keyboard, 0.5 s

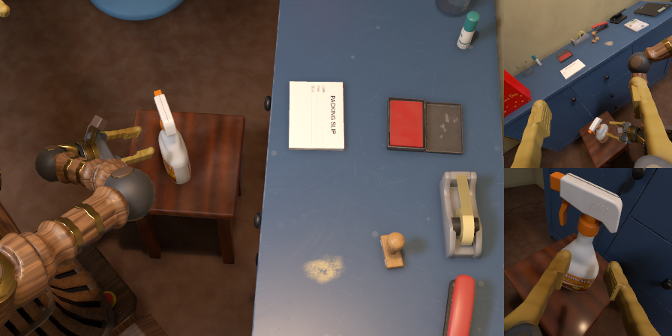R -274 1592 836, 76 45 46, 51 0 -86, 44. L -404 1085 874, 83 40 -39, -46 9 -89, 100. Camera 2201, -2 90 44, 100 2 0

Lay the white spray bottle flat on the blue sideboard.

R> d43 f8 w33 q1
